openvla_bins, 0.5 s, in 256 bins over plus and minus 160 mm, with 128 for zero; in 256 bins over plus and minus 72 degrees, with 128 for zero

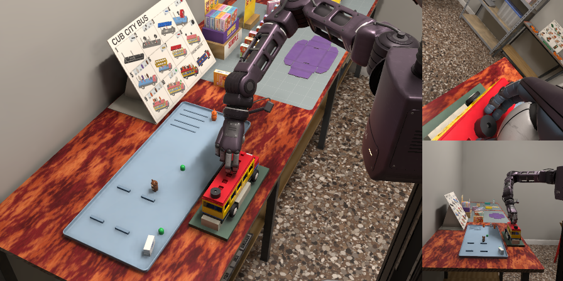R 59 59 1247, -1 75 66, -26 64 -73, 31, tips 13 17 104, 20 61 105, 5 61 106, -9 34 55, -18 33 50. Base. Camera 987, 0 -75 -66

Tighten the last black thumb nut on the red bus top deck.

128 128 128 128 58 67 99 128 128 128 128 128 128 128 128 128 128 128 128 128 128 128 128 128 128
